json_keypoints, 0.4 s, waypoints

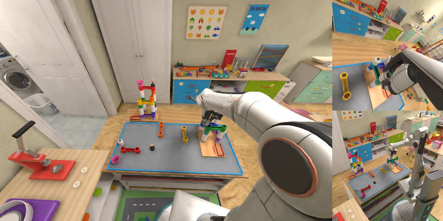R 611 91 1056, 0 0 -100, 86 -50 0, 29, tips 21 42 176, 34 92 178, 8 92 177, -14 61 79, -31 60 72. Base. Camera 20 184 1633, 70 24 -68, 32 -95 0
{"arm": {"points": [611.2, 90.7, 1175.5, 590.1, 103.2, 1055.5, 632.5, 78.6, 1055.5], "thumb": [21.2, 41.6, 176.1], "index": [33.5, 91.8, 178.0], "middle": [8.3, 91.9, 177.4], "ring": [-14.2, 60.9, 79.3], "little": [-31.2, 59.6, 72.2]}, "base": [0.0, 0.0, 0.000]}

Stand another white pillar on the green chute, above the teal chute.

{"arm": {"points": [618.0, 65.6, 1186.2, 603.4, 73.7, 1066.2, 632.0, 55.2, 1066.3], "thumb": [21.2, 50.6, 174.1], "index": [32.5, 85.8, 177.0], "middle": [8.2, 87.5, 176.0], "ring": [-14.4, 61.3, 79.0], "little": [-30.3, 58.9, 73.0]}, "base": [-0.1, -0.1, 0.000]}
